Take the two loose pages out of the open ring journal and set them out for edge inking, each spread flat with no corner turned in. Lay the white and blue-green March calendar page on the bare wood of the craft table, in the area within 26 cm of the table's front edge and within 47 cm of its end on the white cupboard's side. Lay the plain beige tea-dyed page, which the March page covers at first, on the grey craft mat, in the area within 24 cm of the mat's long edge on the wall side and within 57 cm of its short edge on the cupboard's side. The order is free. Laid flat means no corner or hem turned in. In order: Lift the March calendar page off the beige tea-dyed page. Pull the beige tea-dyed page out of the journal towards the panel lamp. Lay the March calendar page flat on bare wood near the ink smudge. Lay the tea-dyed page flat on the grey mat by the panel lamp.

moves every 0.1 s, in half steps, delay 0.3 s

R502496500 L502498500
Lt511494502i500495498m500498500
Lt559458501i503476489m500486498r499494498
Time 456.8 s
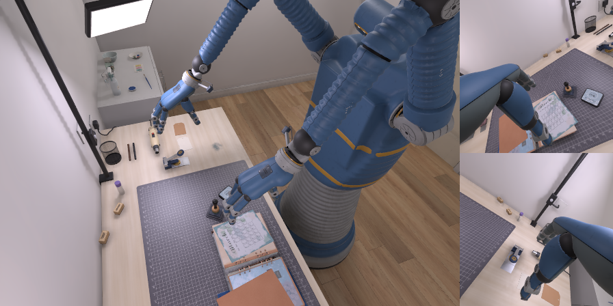C546 R437711498500600500405500467154t526483696i537667699m507668700r478668694e537564538 L519705384500600500595500532153t526517696i537333698m507332700r478331694e608545404

L502496500t592411480i506455473m500464493r498481493
Lt581372447i509446461m500446481r494454477
Lt517363426i507464470m501443468r494454474
Lt473401441m501468478r494463473
Li501492491m501484485r497480481
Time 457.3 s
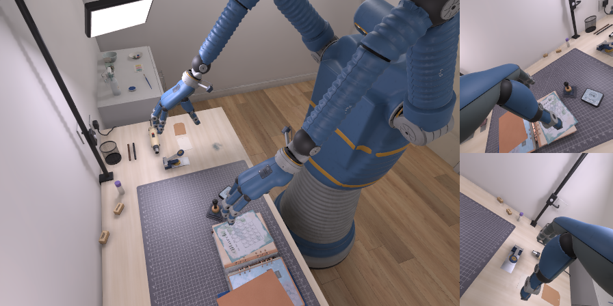C546 R437711497500600500405500467154t526483696i537667699m507668700r478668694e537564538 L519705384500600500595500532139t586479697i540312689m507316698r477324691e607546404

Lt480486494i501493492m500492492
Lt492496499m500493493
Lt498499500i501492490
Ri499500500m500497500 Lt498499500
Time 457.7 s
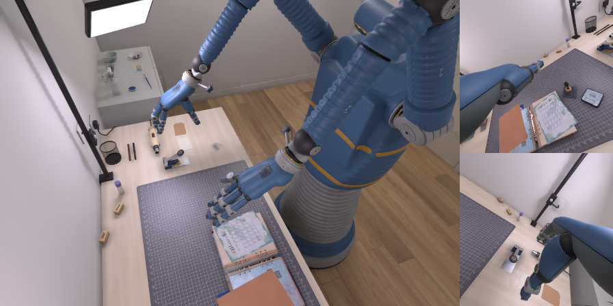C546 R437711498500600500405500467154t526483696i537667699m507668700r478668694e537564538 L519705384500600500595500533042t600339620i546280665m508262669r470273660e608545404

Ri496500500m500469498r500484502 Lt499499499
Ri493500499m501430477r500434490 Lt501500499
Ri491500499m503414440r502406454 Lt501500499
Rm503438433r504420417 Lt499500500
